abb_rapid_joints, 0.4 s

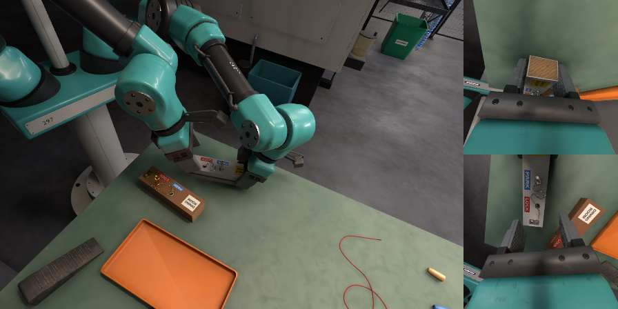R joints -20 43 98 -20 27 -10, 685 -37 87, 26 27 -93, 70 -71 -1, 61. L joints -15 75 34 -5 89 -128, 786 46 24, -28 -18 -94, 55 -84 0, 48. Camera 941 -280 508, -34 56 -76, 78 62 11
T_ROB_R: MoveAbsJ [-20.1,43.1,98.4,-19.9,26.7,-10.3], vmax, fine, tool0;
T_ROB_R: g_MoveTo 61.0;
T_ROB_L: MoveAbsJ [-14.6,74.9,34.3,-4.7,88.8,-128.4], vmax, fine, tool0;
T_ROB_L: g_MoveTo 48.3;

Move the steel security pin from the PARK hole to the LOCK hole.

T_ROB_L: MoveAbsJ [-12.2,71.7,39.4,2.1,87.0,-120.6], vmax, fine, tool0;
T_ROB_L: g_MoveTo 48.2;
